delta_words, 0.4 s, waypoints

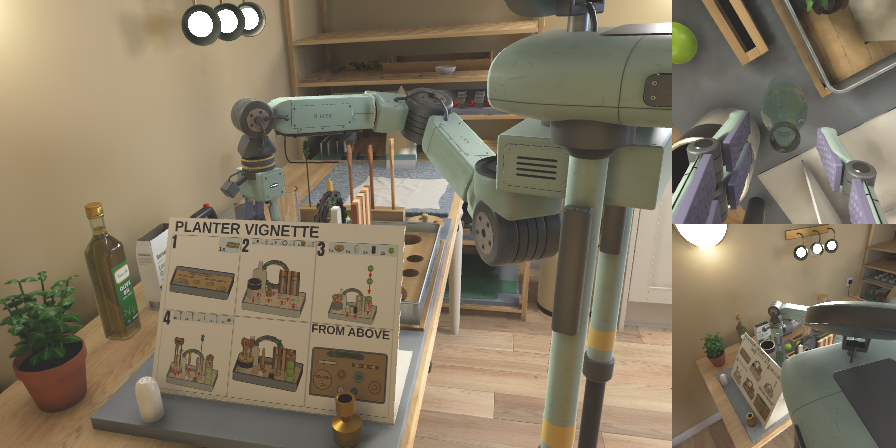R -169 436 1048, 0 100 0, 70 0 -71, 50. Base. Camera 625, -3 37 93, 100 7 0

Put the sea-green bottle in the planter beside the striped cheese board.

R down 22 tipaway 0 B500500500
